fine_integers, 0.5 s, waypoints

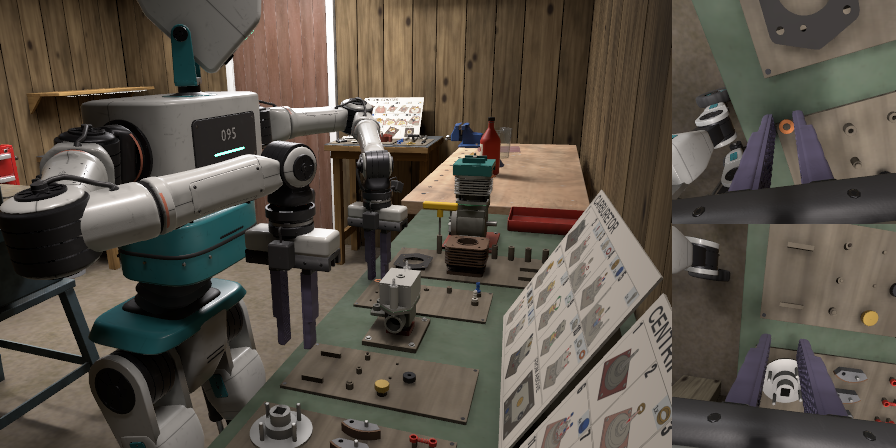R 385 -215 95, 0 0 -100, 100 3 0, 30. L 353 256 12, 1 0 -100, 99 -11 1, 21. Base. Camera 732 -863 480, -38 88 -28, 92 39 -3
38473,-21540,9525,-21902,-22463,35,3036,35348,25629,1208,23329,20953,56,2126,0,0,0

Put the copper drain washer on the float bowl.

38465,-21526,9535,-21903,-22465,37,3036,34462,25680,1195,23350,20958,40,2162,-2,3,-1
